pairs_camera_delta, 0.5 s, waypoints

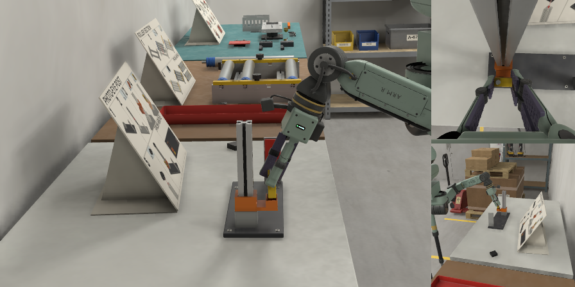R 115 62 1385, -40 87 29, 6 -29 95, 31. Base. Camera 583, -4 -96 -29

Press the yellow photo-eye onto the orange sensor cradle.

position x=+0 y=+22 z=+6 grip=-12 | base forward=+0 left=+0 turn_left=+0.0
